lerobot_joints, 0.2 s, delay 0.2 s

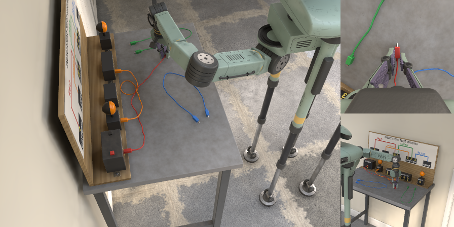R joints -29 109 85 109 65 83 -129, 611 -241 880, -9 -10 -99, -75 66 0, 12. Torso joints 587. Base. Camera 763 974 1963, -8 -62 -78, -98 17 -3
{"j1.pos": -29.0, "j2.pos": 108.9, "j3.pos": 85.5, "j4.pos": 109.1, "j5.pos": 64.8, "j6.pos": 83.0, "j7.pos": -128.6, "grip.pos": 10, "t1.pos": 586.9, "forward.pos": 0.0, "left.pos": 0.0, "turn_left.pos": 0.0}

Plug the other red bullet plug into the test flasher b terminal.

{"j1.pos": -28.8, "j2.pos": 106.5, "j3.pos": 79.2, "j4.pos": 100.3, "j5.pos": 63.8, "j6.pos": 97.5, "j7.pos": -89.3, "grip.pos": 0, "t1.pos": 587.1, "forward.pos": -0.1, "left.pos": 0.0, "turn_left.pos": 0.0}
